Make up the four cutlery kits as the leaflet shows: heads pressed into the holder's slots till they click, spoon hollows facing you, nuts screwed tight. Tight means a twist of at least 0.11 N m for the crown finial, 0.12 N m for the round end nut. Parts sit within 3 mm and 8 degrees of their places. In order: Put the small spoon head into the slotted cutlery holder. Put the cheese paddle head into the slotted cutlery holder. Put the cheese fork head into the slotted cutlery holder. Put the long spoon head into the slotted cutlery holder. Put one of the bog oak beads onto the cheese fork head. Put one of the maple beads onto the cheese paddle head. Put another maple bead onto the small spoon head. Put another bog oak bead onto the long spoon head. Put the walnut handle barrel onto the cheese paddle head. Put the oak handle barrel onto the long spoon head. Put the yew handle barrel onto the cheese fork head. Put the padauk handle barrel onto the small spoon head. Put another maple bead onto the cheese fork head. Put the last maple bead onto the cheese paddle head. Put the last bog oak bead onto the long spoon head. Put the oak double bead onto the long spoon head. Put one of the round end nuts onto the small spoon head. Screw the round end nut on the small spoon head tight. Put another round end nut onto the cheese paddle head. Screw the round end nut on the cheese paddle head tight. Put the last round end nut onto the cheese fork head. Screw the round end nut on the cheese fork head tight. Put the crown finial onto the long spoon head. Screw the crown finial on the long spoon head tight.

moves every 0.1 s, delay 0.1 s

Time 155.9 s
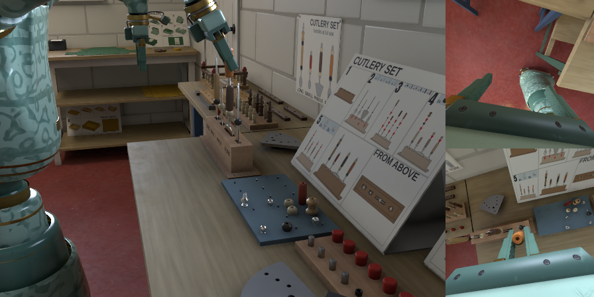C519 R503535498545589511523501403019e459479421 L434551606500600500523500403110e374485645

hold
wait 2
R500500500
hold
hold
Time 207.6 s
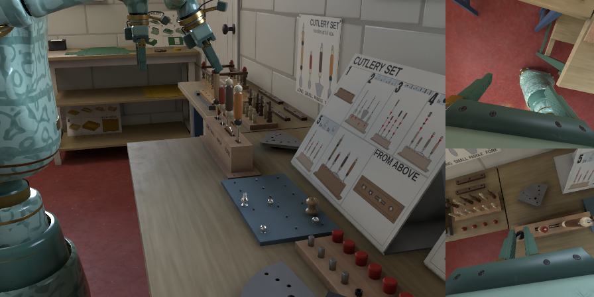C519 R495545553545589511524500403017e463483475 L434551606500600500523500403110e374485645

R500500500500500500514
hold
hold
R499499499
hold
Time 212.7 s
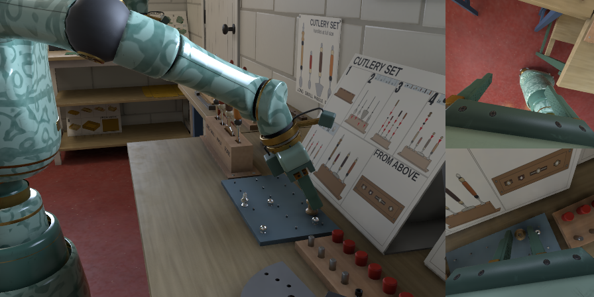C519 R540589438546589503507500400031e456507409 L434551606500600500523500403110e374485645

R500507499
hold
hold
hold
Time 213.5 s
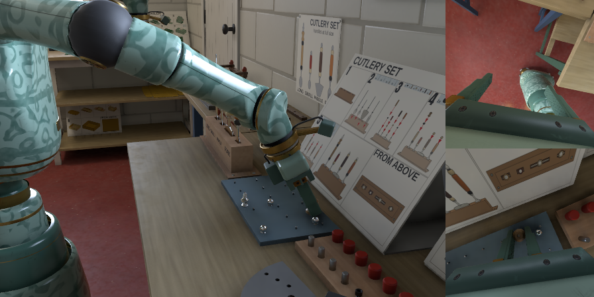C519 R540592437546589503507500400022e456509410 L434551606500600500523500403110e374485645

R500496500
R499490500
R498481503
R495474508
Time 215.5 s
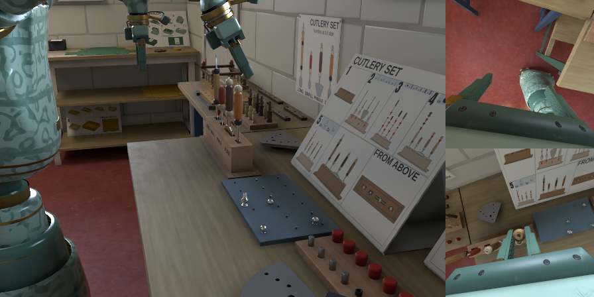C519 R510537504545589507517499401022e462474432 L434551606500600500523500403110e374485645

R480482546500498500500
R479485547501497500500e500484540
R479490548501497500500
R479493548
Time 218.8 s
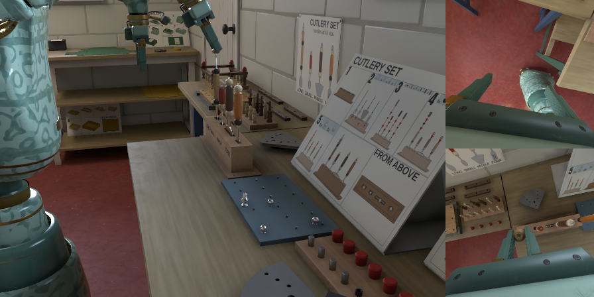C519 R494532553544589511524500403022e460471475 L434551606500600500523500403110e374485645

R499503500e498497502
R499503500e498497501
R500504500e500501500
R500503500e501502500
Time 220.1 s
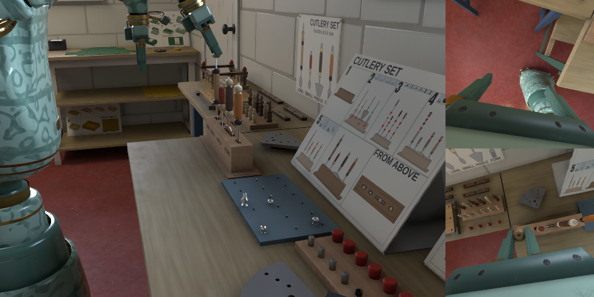C519 R494535553544589511524500403022e460472475 L434551606500600500523500403110e374484645

R500511500
R500512500
R500511500
R500508499
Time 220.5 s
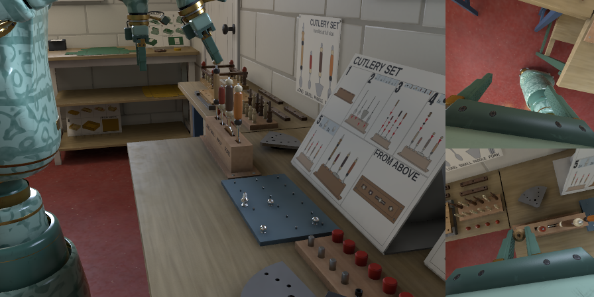C519 R495540553544589511524500403022e460474476 L434551606500600500523500403110e374484645

R499505499
hold
R500500500
hold
hold
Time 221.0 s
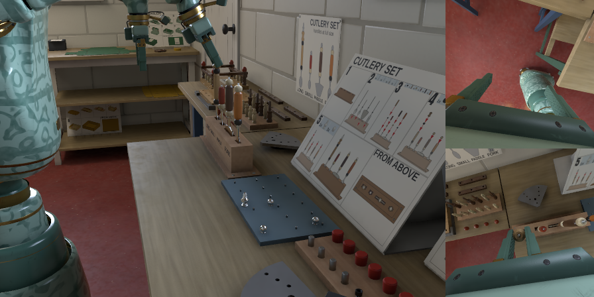C519 R495542553544589511524500403022e461476476 L434551606500600500523500403110e374484645

R500499500500500500512
hold
hold
hold
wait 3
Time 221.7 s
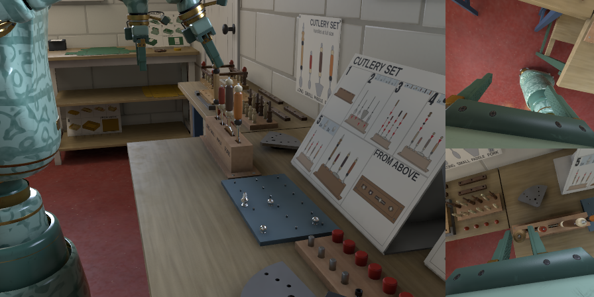C519 R495542553544589511524500403034e461476476 L434551606500600500523500403110e374484645

hold
R496500499
R491500498
R487499496
R485500494
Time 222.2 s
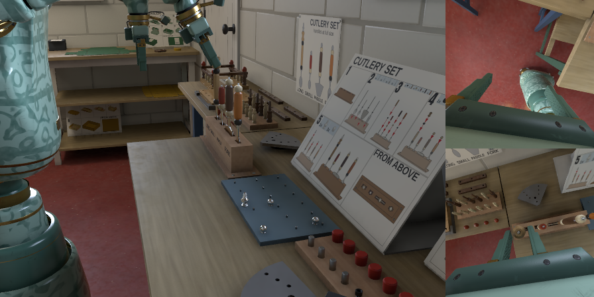C519 R492542552544589511524500403034e461475476 L434551606500600500523500403110e374484645

R484503487500501501500
R485508475500503502500
R488513464500504504500e504494472
R493517454499505506500
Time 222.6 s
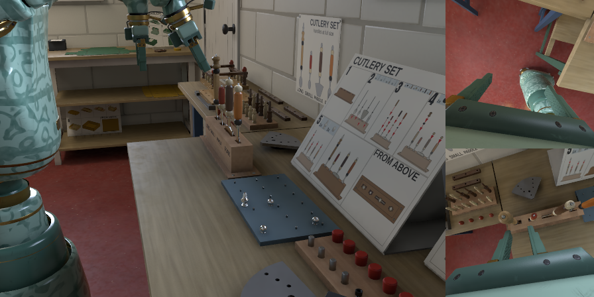C519 R486544544543590510522501402034e461472470 L434551606500600500523500403110e374485645

R497518449499505507500
R500520447500506507500
R503521447500506507500
R506520449499506507500
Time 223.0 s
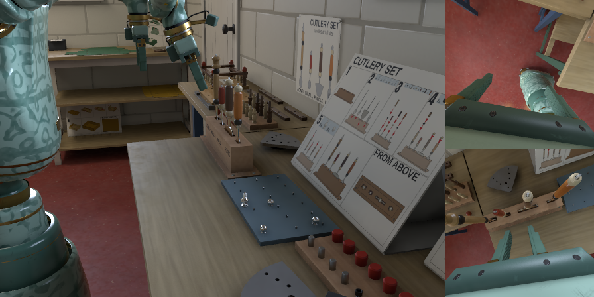C519 R486553522535593507513502401034e464473453 L434551606500600500523500403110e373485645

R509520450499506507500
R512520451500506506500e496513460
R514519451500506506500
R515519452499506507500
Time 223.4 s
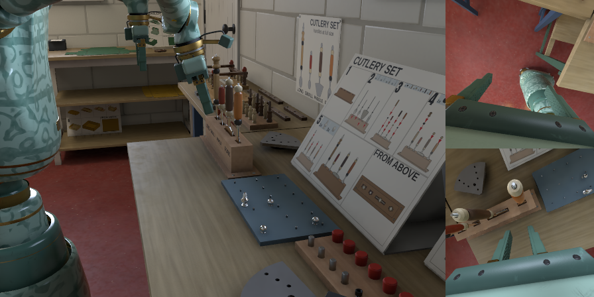C519 R491562500526596504505503400034e464479434 L434551606500600500523500403110e373485645

R516520452499505506500
R517519453500505506500
R520518454500506506500
R523518456500506506500
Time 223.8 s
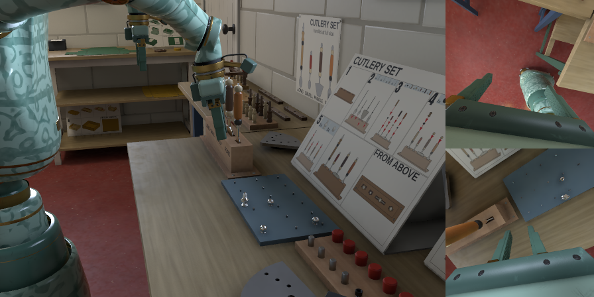C519 R499570479517599502496502400034e460487419 L434551606500600500523500403110e373485645

R525518457500505506500e496514489
R527517458500505505500e499512495
R528516460500506505500
R527516463499505505500
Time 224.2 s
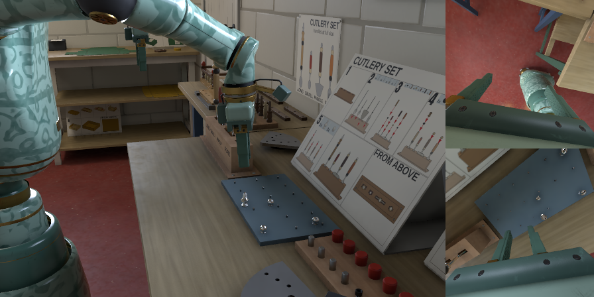C519 R511578460508600501487502401034e458494413 L434551606500600500523500403110e373485645

R524515469499504504500
R518513477500503502500
R511512485500502501500
R505511493
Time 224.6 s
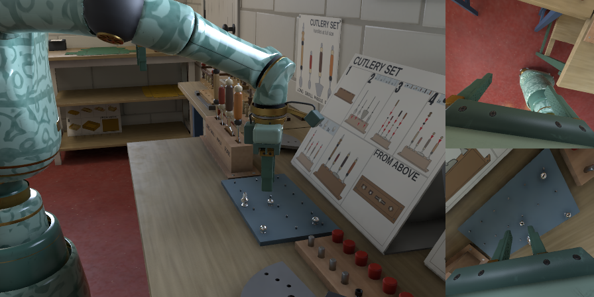C519 R520585448501600500482500402034e460501416 L434551606500600500523500403110e373485645

R502509498
hold
hold
hold
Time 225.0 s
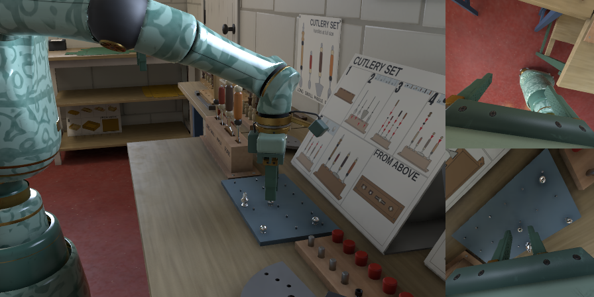C519 R521588447501600500481500402034e461504417 L434551606500600500523500403110e373485645

hold
hold
R499501500500500500488
R499503500
R499504500
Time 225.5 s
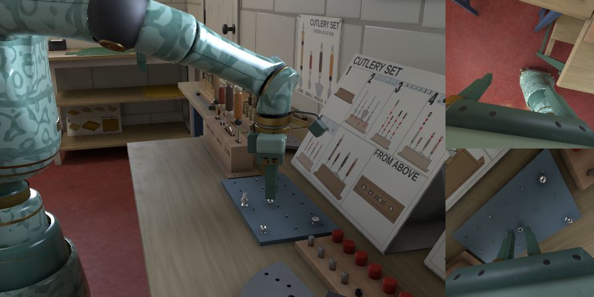C519 R521589447501600500481500402022e461504417 L434551606500600500523500403110e374485645

R499505500
R499505500
R500504500
R500504500
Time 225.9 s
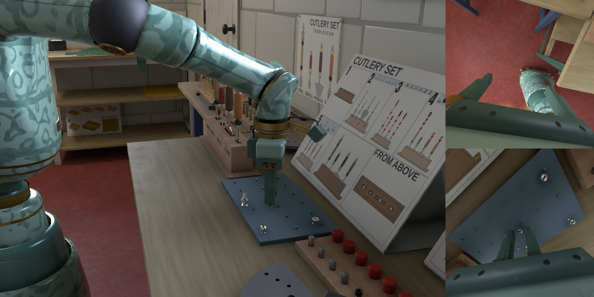C519 R521591447501600500481500402022e461505417 L434551606500600500523500403110e374485645

R499505500
R499505500
R500503500
R500502499
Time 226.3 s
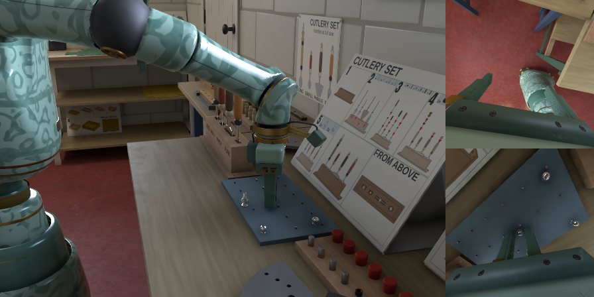C519 R521593447501600500481500402022e461506418 L434551606500600500523500403110e373485645

R500502499
hold
R499501500
R500499500
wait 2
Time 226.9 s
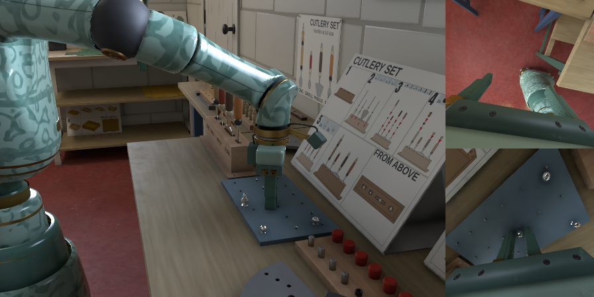C519 R521594447501600500481500402022e461507418 L434551606500600500523500403110e373485645

R499500500
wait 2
R499499500499500500478
hold
R500500500
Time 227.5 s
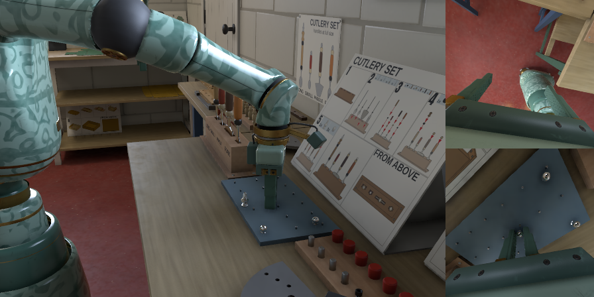C519 R521594447501600499481499402012e461507418 L434551606500600500523500403110e373485645

hold
R500496500
R499489500
R498480502
R495472507500499499500
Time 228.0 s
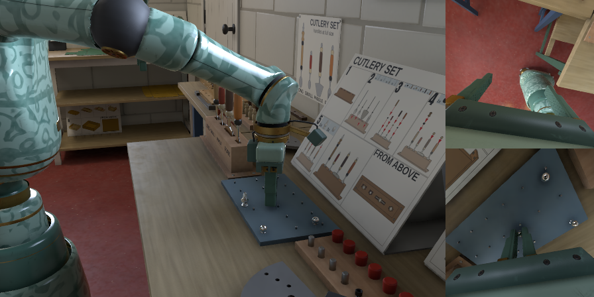C519 R521592447501600499481499402011e461506418 L434551606500600500523500403110e374485645

R489467515500498498500
R481467524500496497500
R476468533501495496500e494476492
R474469536500495496500
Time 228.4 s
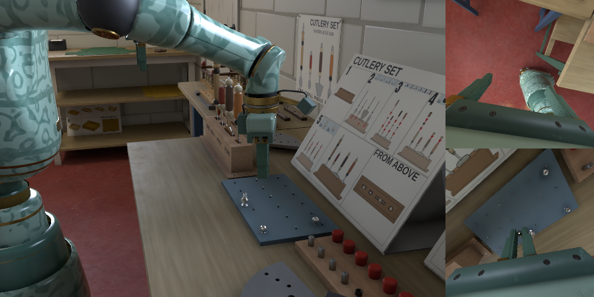C519 R516579453505600499484500401011e458498413 L434551606500600500523500403110e373485645

R474471538500495495500
R476473541500494495500
R478475543500494495500
R480477546500494494500e507480520
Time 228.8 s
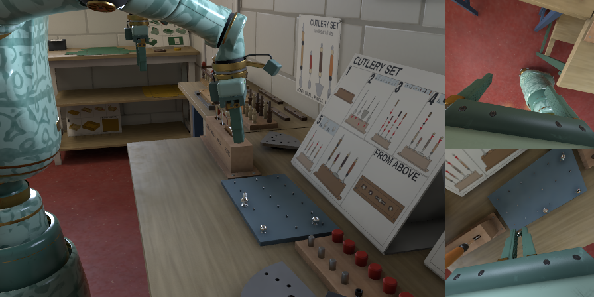C519 R505566470514599500493501400011e457488413 L434551606500600500523500403110e374485645

R482479547500493494500
R485480548500493494500
R487482550501493494500
R489484550501493493500
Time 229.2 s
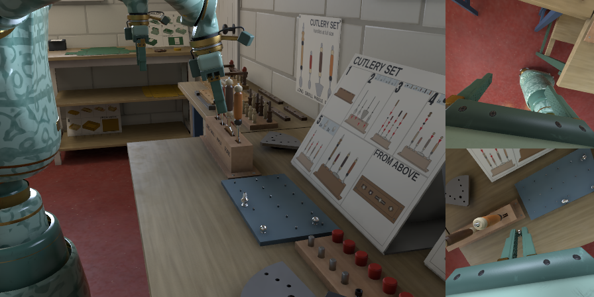C519 R497556490523597502503501400011e461481424 L434551606500600500523500403110e374485645

R491486551500493493500
R494489553500493493500e506489545
R498493553501494493500
R501496550501494493500
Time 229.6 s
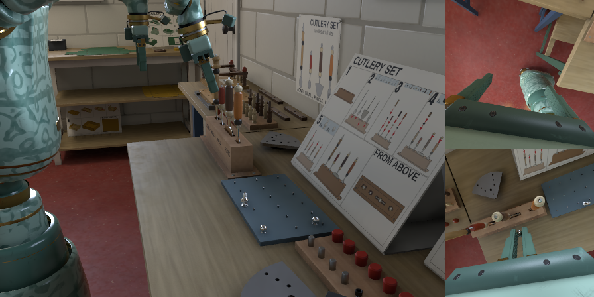C519 R493550513533594505513501401011e464475442 L434551606500600500523500403110e374485645

R502498543500494494500
R501499533500495495500
R502499524501497496500
R502499516501498498500
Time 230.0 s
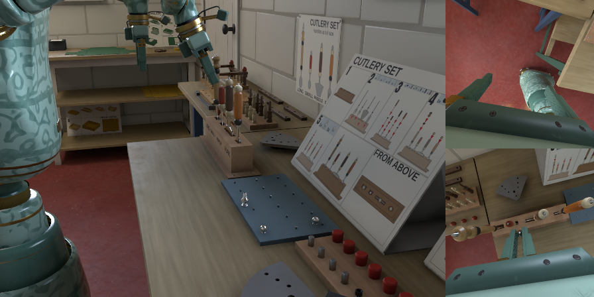C519 R493549533540591508522499402011e465476459 L434551606500600500523500403110e373485645

R501500510
R500500504500499499500
hold
hold
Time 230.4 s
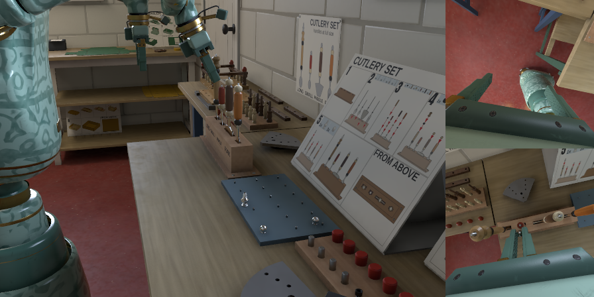C519 R493549538542590509524499403011e465477463 L434551606500600500523500403110e373486645

hold
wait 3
R500500500
R502500500501500500500
R503501500
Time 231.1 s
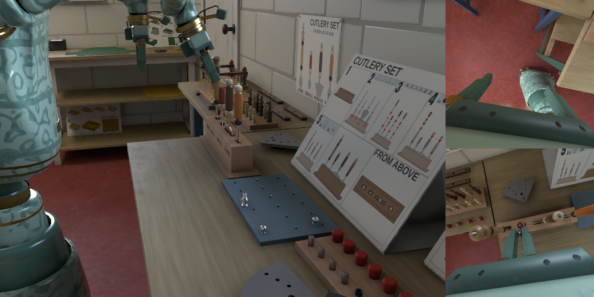C519 R493549538542590509524499403011e465477463 L434551606500600500523500403110e373486645

R503502500
R503502500
R503501500
R503501500
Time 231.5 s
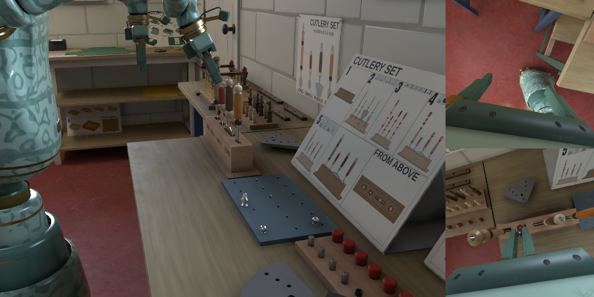C519 R495550538542590510524500403011e465478463 L434551606500600500523500403110e373486645

R503502500
R502502500
R501502500
R500502500
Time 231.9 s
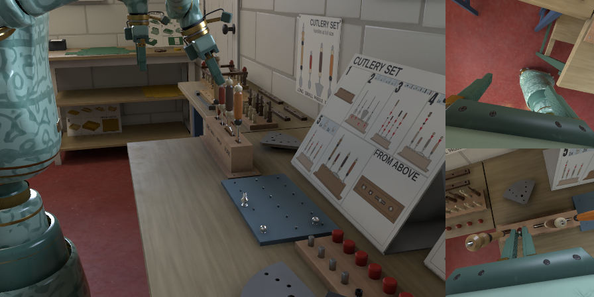C519 R496551538542590510524500403011e465480463 L434551606500600500523500403110e373486645

hold
R500501500
R500502499
R499502499
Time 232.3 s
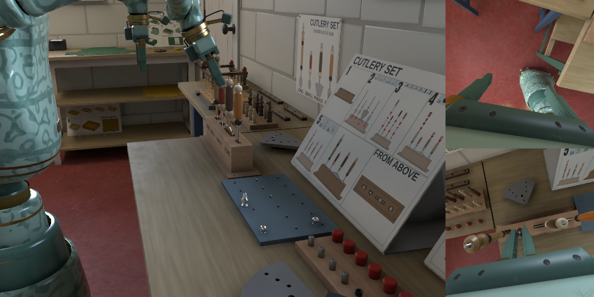C519 R496552538542590510524500403011e465480463 L434551606500600500523500403110e373486645

R499499500
hold
hold
hold
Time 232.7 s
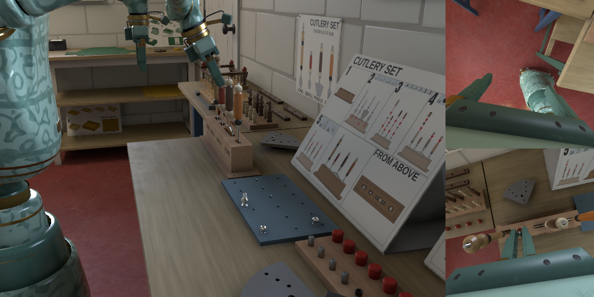C519 R496552538542590510524500403011e465480463 L434551606500600500523500403110e373486645

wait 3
R501499500
R502499500
hold
R501501500500500502500
R500501500499500505500
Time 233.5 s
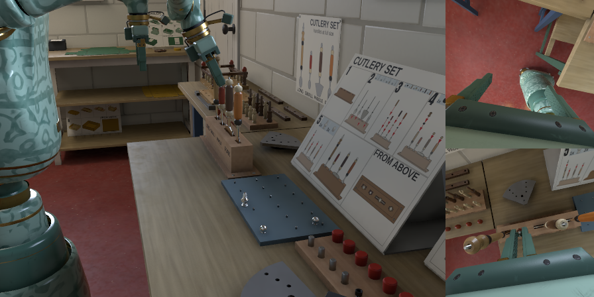C519 R497552538542590510524500403011e465480463 L434551606500600500523500403110e373486645

R500501500498500510500
R500500500497500515500
R500500500496500517500
R499500500496500517500
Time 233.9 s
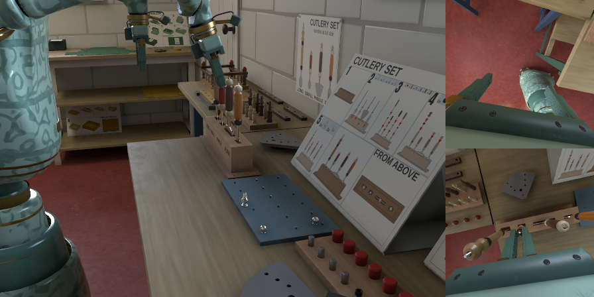C519 R497553538528596507524500403011e466483465 L434551606500600500523500403110e373486645

R499500500497500517500
R499500500497500515500
R499500500498499508500
hold
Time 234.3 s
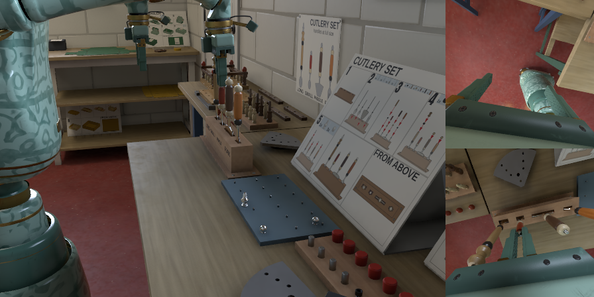C519 R497553538503600501524500403011e466488472 L434551606500600500523500403110e373486645

R499500500500500500500
hold
R499500500500504501500
R499500501500522501500
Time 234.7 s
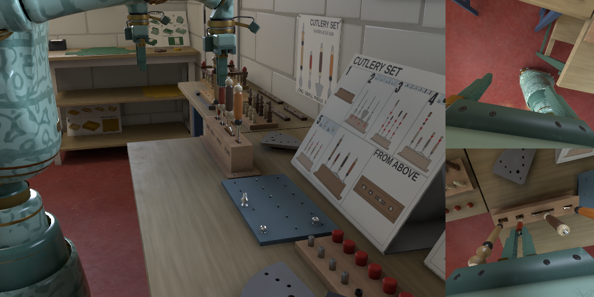C519 R497553538501600500524500403011e465488472 L434551606500600500523500403110e373486645

R499500501501541500500
R499500501501549500500
R499501501500552500500
R499501501500551500500
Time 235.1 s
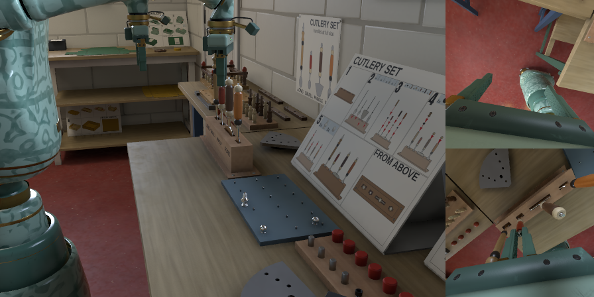C519 R497553538501600500472501404011e465486473 L434551606500600500523500403110e373486645

R500501501500551500500
R500500501501551501500
R500500501501551500500
R500501501500551500500
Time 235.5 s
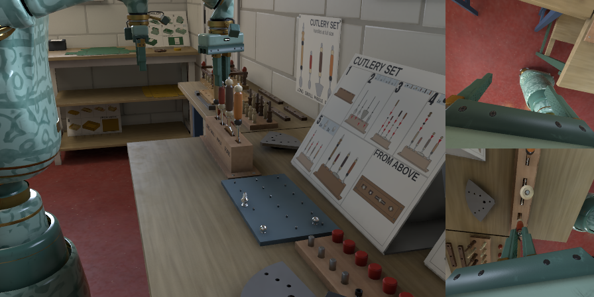C519 R497553538501600500412501452011e463482475 L434551606500600500523500403110e373486645

R500501501500551500500
R500500501501551500500
R500500501501551500500
R500500501501552500500
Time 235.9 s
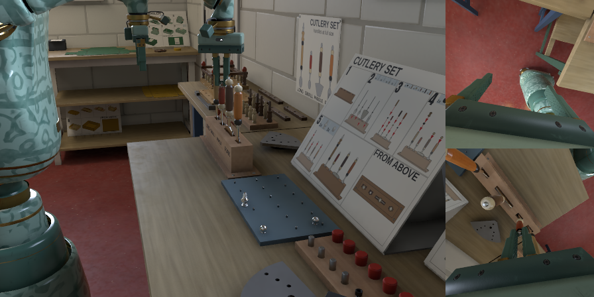C519 R497553538501600500404501528011e461478477 L434551606500600500523500403110e373486645

R500501501500551500500
R500500501500551500500
R500500501500551500500
R500500500501551500500
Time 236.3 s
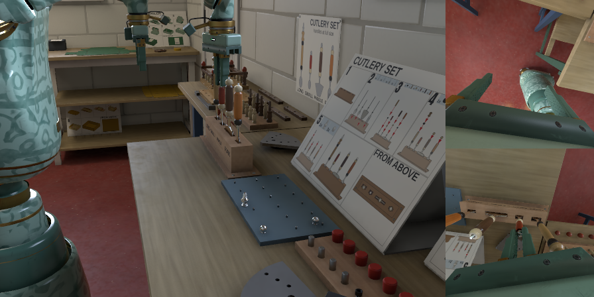C519 R497553538501600500453501588011e459475480 L434551606500600500523500403110e373486645

R500501500501551500500
R500501500500551500500
R500500500500551500500
R500500500500551500500
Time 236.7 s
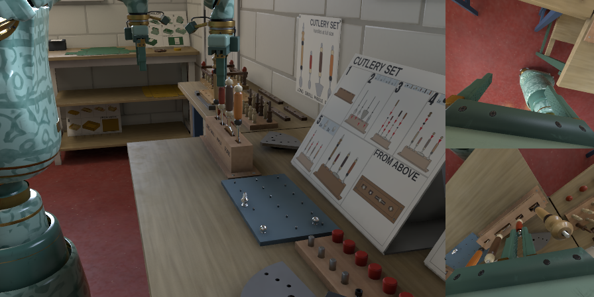C519 R497553538501600500529500596011e457472482 L434551606500600500523500403110e373486645

R500501500500547500500
R500501500500529500500
hold
hold
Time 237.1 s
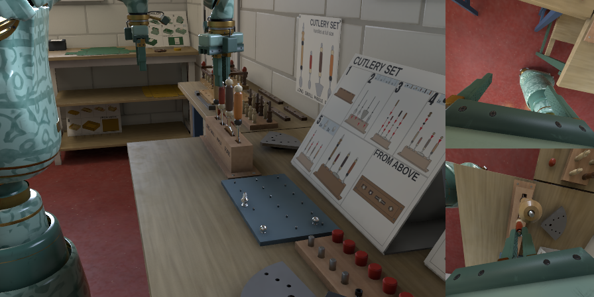C519 R497553538501600500580499560011e457472483 L434551606500600500523500403110e373486645

hold
R500499500500500500500
R499498500
hold
hold
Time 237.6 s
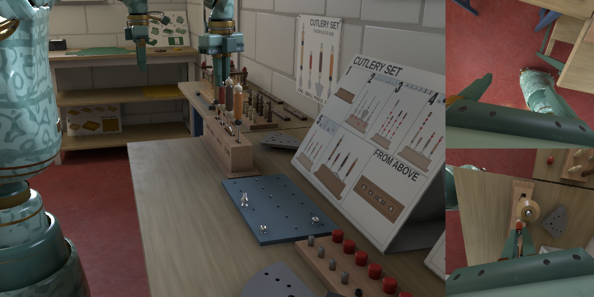C519 R497553538501600500581499558011e457472483 L434551606500600500523500403110e373486645

hold
R499498500501497501512e505505495
R499498500500491501500e507509490
R499499499500473500500e513516486
R499500499500455500500e516527480
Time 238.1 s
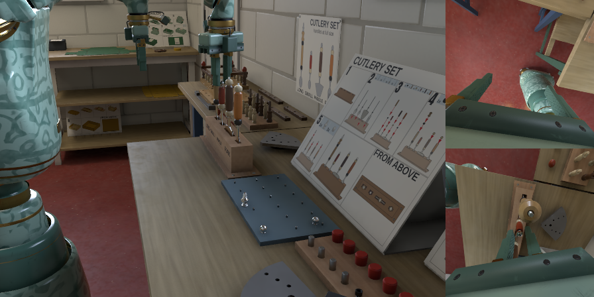C519 R497553538501600500577499563023e458474481 L434551606500600500523500403110e373486645

R500500499500448500500e516533482
R501501499500447499500
R501501499500447499500
R500500500500447500500
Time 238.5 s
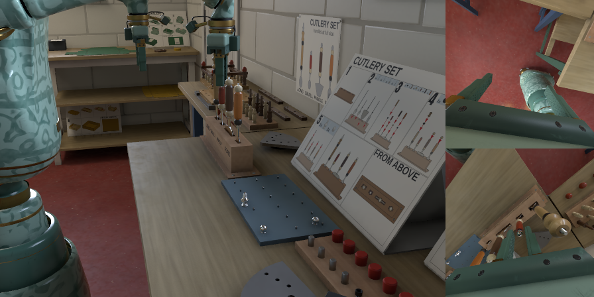C519 R497553538501600500514499599023e464485473 L434551606500600500523500403110e373486645

R499500500500447500500
R499500499499446500500
R499500499499446499500
R500500500500447500500
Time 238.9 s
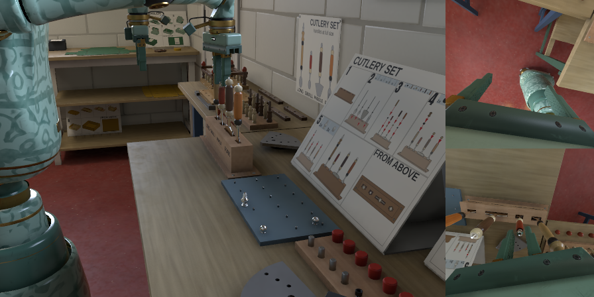C519 R497553538501600500436500577023e466491472 L434551606500600500523500403110e373485645

R500499500500447500500
R499500500500447500500
R499500500500447500500
R500500500500447499500e501508501
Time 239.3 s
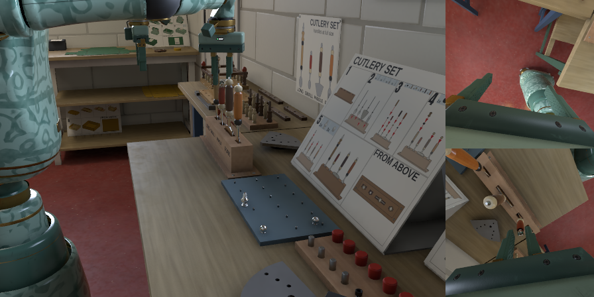C519 R497553538500600500400500506023e467497471 L434551606500600500523500403110e373485645

R499500500500447499500
R499499500500446500500
R500499500500446500500
R500499500500447499500
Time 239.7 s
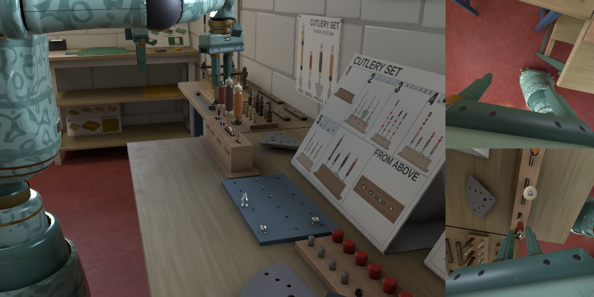C519 R497553538500600500428501431023e467502471 L434551606500600500523500403110e373486645

R499500500499447499500
R499500500499447499500
R500500500500446500500
R500500499500446500500
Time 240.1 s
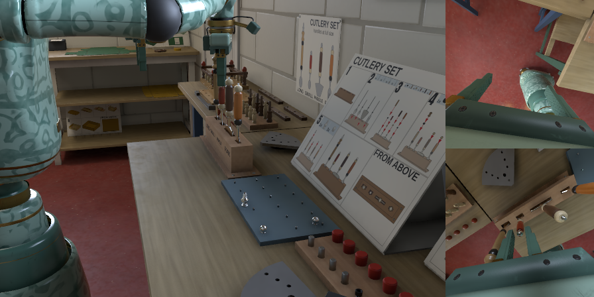C519 R497552538501600500501500400023e466507472 L434551606500600500523500403110e373486645

R499499500500447500500
R499499500500447500500
R500500500500447500500
R500500500500447499500
